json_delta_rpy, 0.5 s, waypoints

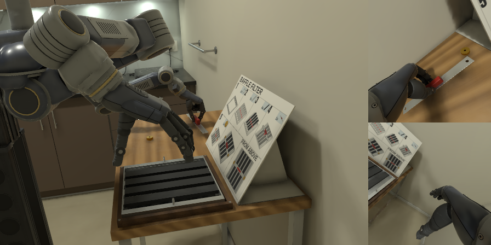R 330 -471 1137, 0 0 -100, 100 0 0, 96, tips 15 -12 123, 21 106 124, 4 106 125, -13 107 122, -28 104 102. L 562 340 904, 0 0 -100, -100 1 0, 8, tips 16 -39 126, 21 -63 127, 3 -61 126, -10 -40 66, -21 -39 60. Base. Camera 317 -968 1370, 14 93 -34, 98 -17 -7

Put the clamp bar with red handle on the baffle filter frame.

{"right": {"position": {"x": -0.7, "y": -0.6, "z": 0.0}, "rotation": {"roll": 0.0, "pitch": -0.1, "yaw": 0.0}, "thumb": {"thumb_x": -0.1, "thumb_y": 0.1, "thumb_z": 0.0}}, "left": {"position": {"x": -38.2, "y": -56.0, "z": 42.3}, "rotation": {"roll": 0.1, "pitch": -0.1, "yaw": -0.2}, "grip": 0.00, "thumb": {"thumb_x": 0.6, "thumb_y": -24.2, "thumb_z": -9.3}, "index": {"index_x": -0.8, "index_y": 11.0, "index_z": -3.3}, "middle": {"middle_x": 0.8, "middle_y": 11.1, "middle_z": -4.8}, "ring": {"ring_x": -0.1, "ring_y": 0.3, "ring_z": -1.1}, "little": {"little_x": -0.7, "little_y": 0.0, "little_z": 0.0}}, "base": {"forward": 0.3, "left": -0.2, "turn_left": 0.0}}
